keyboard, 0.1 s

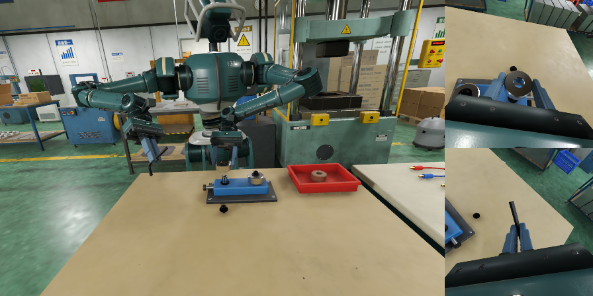R -203 228 568, 40 65 -65, -55 -40 -73, 7. L -12 305 685, -16 60 -79, -98 -1 19, 56. Base. Camera 434, -2 34 94, 100 5 0

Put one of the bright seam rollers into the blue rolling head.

R> x7 L> f3 w1 x10
